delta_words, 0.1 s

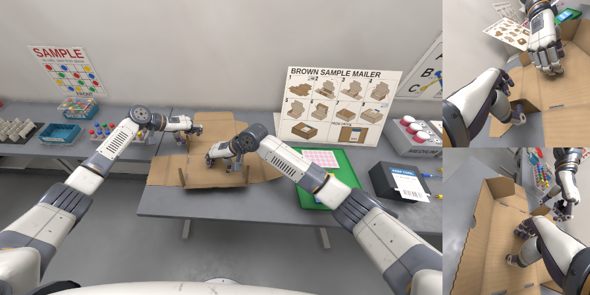R -8 602 403, 0 100 0, -94 0 35, 53, tips 15 12 125, 21 81 125, 4 80 125, -12 81 121, -28 83 109. L -116 565 515, 32 94 11, -89 34 -30, 30, tips 16 -16 107, 16 -78 108, 6 -44 74, -10 -40 66, -22 -39 60. Base. Head 3 50. Camera 620, 0 77 64, 100 0 0

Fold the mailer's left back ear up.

R right 4 down 14 near 1 tipaway 0 close 1t499501500i501499500m499500501r500500500 L right 34 down 10 away 3 cw 1 close 1t500500500i500500500m500500500r500500500l500500500 B500500500
